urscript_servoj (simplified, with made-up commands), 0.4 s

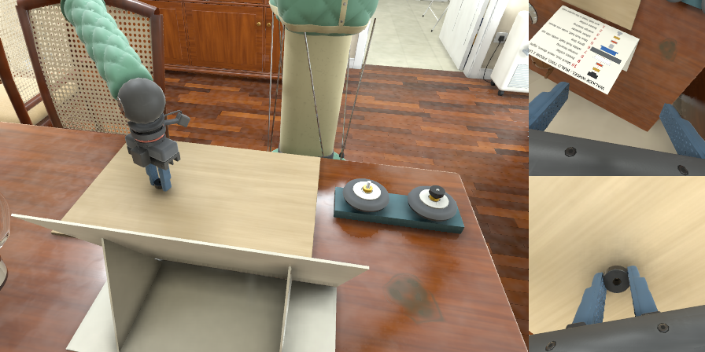R joints 78 56 -96 93 -99 73 -114, 803 -403 34, 0 0 -100, 46 89 0, 27. L joints 93 31 -69 83 88 -86 52, 934 73 512, 30 -33 -90, 5 94 -33, 110. Torso joints 682. Camera 1414 -126 578, -77 -4 -64, -7 100 1
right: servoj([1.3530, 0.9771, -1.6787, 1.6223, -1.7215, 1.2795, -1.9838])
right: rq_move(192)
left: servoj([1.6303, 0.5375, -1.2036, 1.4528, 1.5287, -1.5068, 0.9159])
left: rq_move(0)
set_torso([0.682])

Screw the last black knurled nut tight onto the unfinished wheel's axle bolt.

right: servoj([1.4043, 0.9056, -1.6773, 1.6784, -1.7142, 1.3428, -1.9309])
right: rq_move(208)
